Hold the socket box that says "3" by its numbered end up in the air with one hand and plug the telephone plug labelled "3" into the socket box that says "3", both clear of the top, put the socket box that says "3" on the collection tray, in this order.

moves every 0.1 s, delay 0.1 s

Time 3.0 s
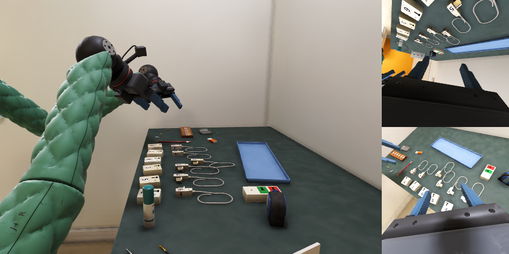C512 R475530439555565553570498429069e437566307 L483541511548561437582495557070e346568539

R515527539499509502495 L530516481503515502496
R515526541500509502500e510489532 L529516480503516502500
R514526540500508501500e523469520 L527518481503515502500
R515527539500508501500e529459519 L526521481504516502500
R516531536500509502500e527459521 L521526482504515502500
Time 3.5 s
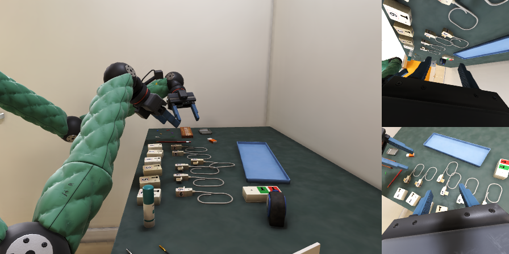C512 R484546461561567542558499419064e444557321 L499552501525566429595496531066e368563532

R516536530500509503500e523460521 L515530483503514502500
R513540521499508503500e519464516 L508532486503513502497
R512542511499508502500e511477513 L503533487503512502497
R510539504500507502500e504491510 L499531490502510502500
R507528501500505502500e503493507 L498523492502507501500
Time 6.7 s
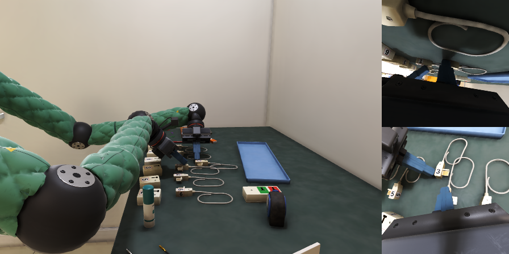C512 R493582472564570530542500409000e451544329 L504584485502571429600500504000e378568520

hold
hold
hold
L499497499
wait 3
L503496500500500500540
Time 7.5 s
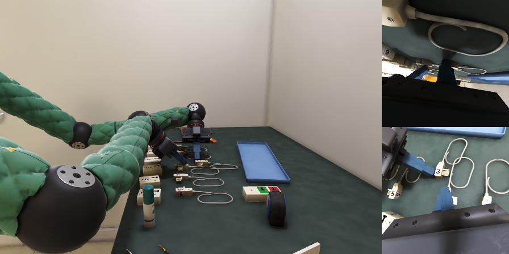C512 R493582472564570530542500409000e451544329 L504584485502571429600500504000e378568520

L507495501500500499540
L508494501500500499540
L507495502500499500537
L504496501
hold
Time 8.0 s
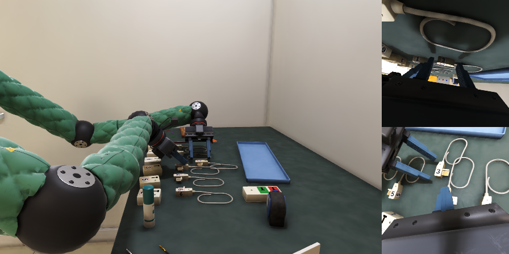C512 R493582472564570530542500409000e451544329 L508582486503570429600500504062e381566520

hold
hold
L500500494501500500494
L500502489
L500503487
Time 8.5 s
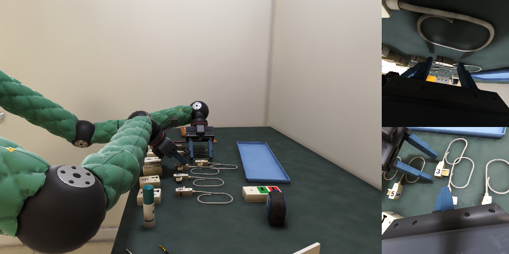C512 R493582472564570530542500409000e451544329 L508583484503571430600500504056e381566519

L499503488
L499501493
hold
L499498499500500500460
L499498499500500500460
L499499499500500500460
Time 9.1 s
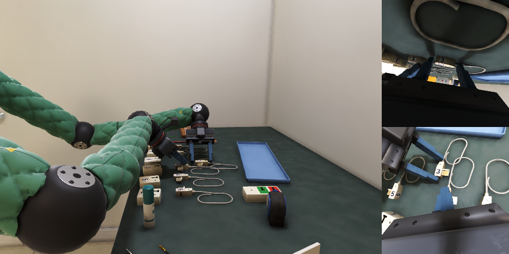C512 R493582472564570530542500409000e451544329 L508584481503571430600500504056e381567518

L499499499500500500460
L499499499500500500490
L499499499500500500490
L499499499500500500490
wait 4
L499489499
L499478499
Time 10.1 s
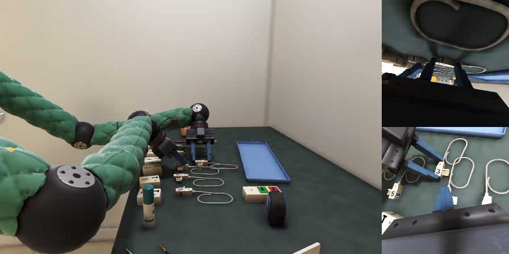C512 R493582472564570530542500409000e451544329 L508584481503571429600500504045e381567518

L500464499e512490500
L500454499e515487500
L500448498501500500500e517481504
L500446499502500501500e516469514
L501445498503500502500e518464516
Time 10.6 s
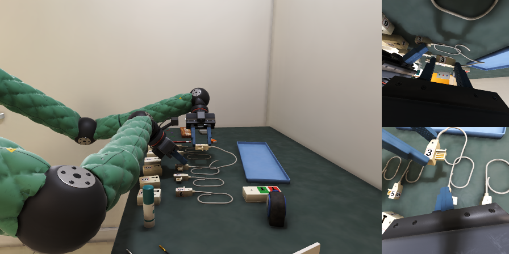C512 R493582472564570530542500409000e451544329 L508560480503572431600500504045e386558523

L502445498504499503500e519458518
L502445496505499503500e521457514
L503444498507499503500e521452514
L503447497507499504500e521448513
L503446498507499504500e521445511
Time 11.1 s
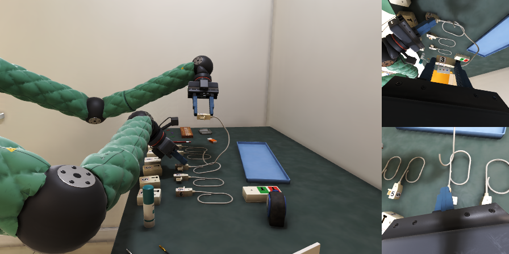C512 R493582472564570530542500409000e451544329 L510534480500578438600505506045e394534533

L503445497507499504500e519444508
L503445497507499504500e519442505
L503445497507499504500e518439503
L502446497507499503500e518442499
L502447497507499503500e517440496
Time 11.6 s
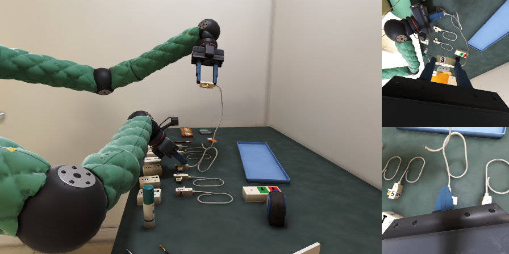C512 R493582472564570530542500409000e451544329 L512506479494586449599513509045e402502538

L503446496507499504500e516433493
Re499502505 L503446497507499504500e513432490
L503445497507499503500e514434485
L502445497508499503500e512439481
L502446497508499504500e512439476
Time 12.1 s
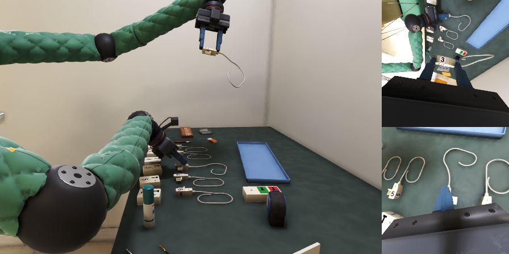C512 R493582472564570530542500409000e451544329 L514478478488591460598518513045e406466535

L502448496507499504500e511438472
L503450497507499503500e508441470
L501461497506499502500e508454472
L500472498504500501500e508469477
L500485499502500501500e508486483
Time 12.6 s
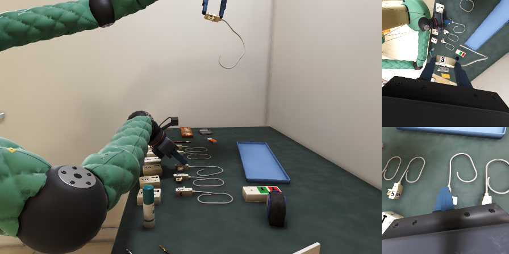C512 R493582472564570530542500409000e451544329 L515454477483594471596522517045e407437524

R499502500
hold
hold
hold
R499502499
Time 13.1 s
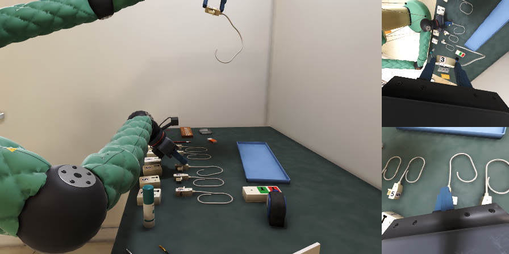C512 R493582472564570530542500409000e451544329 L516452477482594472596523517045e407436523

L498499498
hold
hold
hold
hold
